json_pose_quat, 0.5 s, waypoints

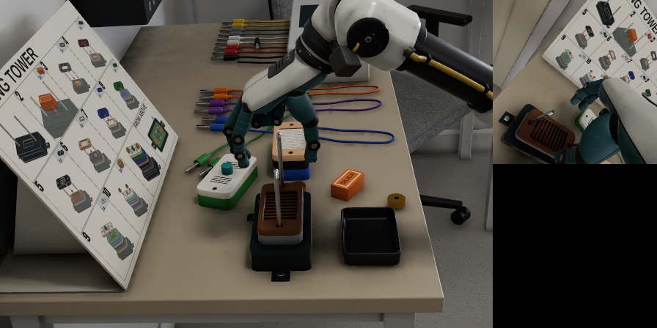R 572 -281 993, -1 -7 -100, 99 -11 0, 69, tips 15 5 125, 24 89 126, 6 89 125, -10 41 66, -22 39 59. Base. Camera 599 524 1441, 1 -87 -50, -100 3 -8
{"arm": {"position": [0.572, -0.281, 0.993], "rotation": [0.024, 0.744, 0.667, -0.029], "gripper": 0.069, "thumb": [0.015, 0.005, 0.125], "index": [0.024, 0.089, 0.126], "middle": [0.006, 0.089, 0.125], "ring": [-0.010, 0.041, 0.066], "little": [-0.022, 0.039, 0.059]}, "base": [0.000, 0.000, 0.000]}

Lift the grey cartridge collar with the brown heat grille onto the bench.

{"arm": {"position": [0.573, -0.283, 0.911], "rotation": [0.024, 0.745, 0.667, -0.028], "ring": [-0.010, 0.041, 0.065], "little": [-0.021, 0.039, 0.059]}}
